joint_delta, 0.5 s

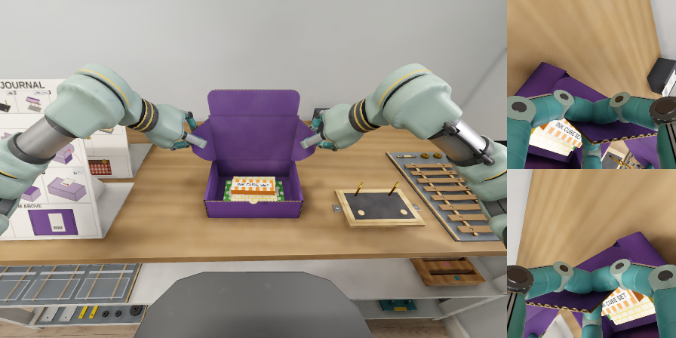R joints 74 45 -49 121 101 -103 -89, 548 -148 171, 57 38 -72, -78 0 -62, 1, tips 0 -6 131, 6 3 132, -10 7 133. L joints 76 46 -53 120 100 -98 -91, 549 146 171, 57 -39 -72, 78 -1 62, 1, tips 0 6 132, 6 -2 133, -10 -6 132. Torso joints 232. Base. Head 0 43. Camera 109 0 473, 73 0 -68, 0 -100 0

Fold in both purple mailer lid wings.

R579457363607428348936502t500513490i483491483m518489483 L579454368610422341938505t500487489i481510481m520511483 T501 B500500500
